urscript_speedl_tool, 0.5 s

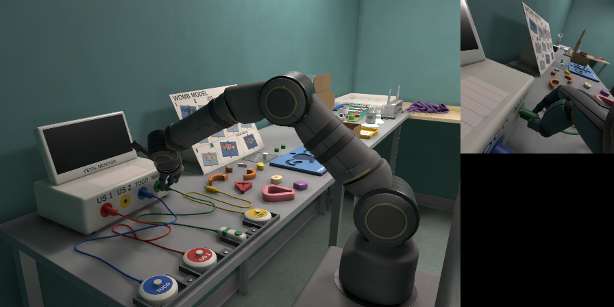R -180 375 922, -41 87 28, 56 0 83, 2, tips 11 30 103, 13 52 105, 5 37 53. Base. Camera 431, 0 29 96, 100 0 0

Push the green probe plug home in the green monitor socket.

speedl(in_tool([0.008, -0.002, 0.004, 0.00, 0.00, 0.00]), a=5)
rq_move(255)
set_thumb([0.002, -0.001, 0.001])
set_index([0.000, 0.000, 0.000])
set_middle([0.000, 0.000, 0.000])
set_base([0.000, 0.000, 0.000])
